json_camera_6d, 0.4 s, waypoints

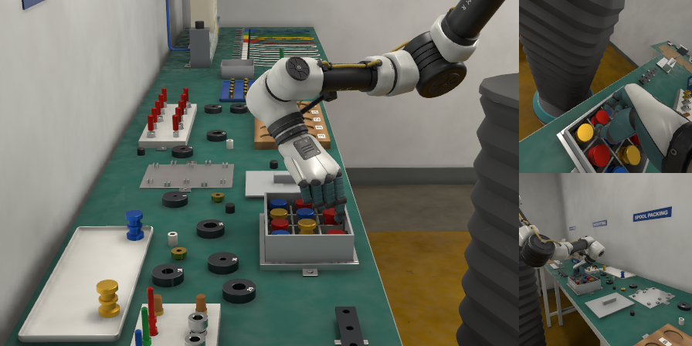R 122 64 1258, 21 88 41, 45 29 -85, 19, tips 15 23 124, 15 70 125, 6 44 65, -10 42 57, -22 42 52. Base. Camera 551, 0 -94 -35
{"arm": {"position": [0.122, 0.064, 1.258], "rotation": [0.867, -0.367, 0.336, 0.449, 0.287, -0.846], "gripper": 0.019, "thumb": [0.015, 0.023, 0.124], "index": [0.015, 0.070, 0.125], "middle": [0.006, 0.044, 0.065], "ring": [-0.010, 0.042, 0.057], "little": [-0.022, 0.042, 0.052]}, "base": [0.000, 0.000, 0.000]}

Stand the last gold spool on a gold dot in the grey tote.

{"arm": {"position": [0.097, 0.035, 1.228], "rotation": [0.917, -0.326, 0.229, 0.331, 0.305, -0.893], "gripper": 0.019, "thumb": [0.015, 0.023, 0.124], "index": [0.015, 0.070, 0.125], "middle": [0.006, 0.045, 0.071], "ring": [-0.010, 0.041, 0.063], "little": [-0.021, 0.039, 0.058]}, "base": [0.000, 0.000, 0.000]}
